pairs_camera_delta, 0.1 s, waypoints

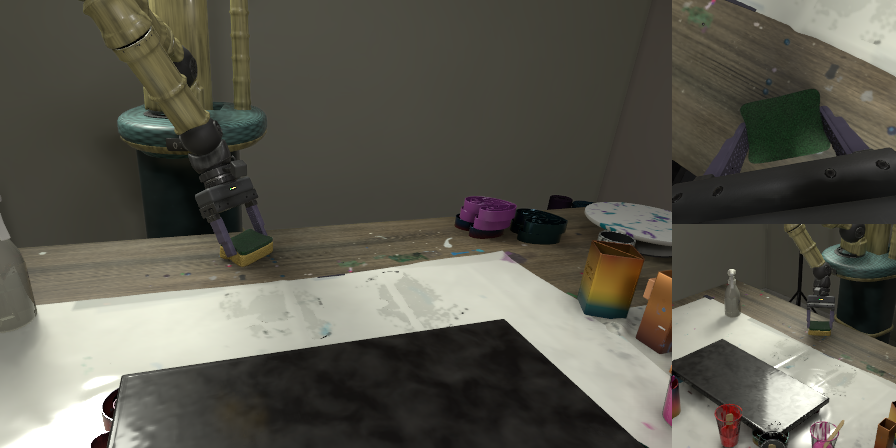R -176 36 886, 37 92 9, -55 30 -78, 79. Camera 402, 4 -93 -38

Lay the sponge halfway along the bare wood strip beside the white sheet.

position x=-1 y=-1 z=+1 rotation rx=+0.0 ry=+0.0 rz=+0.1 grip=+31
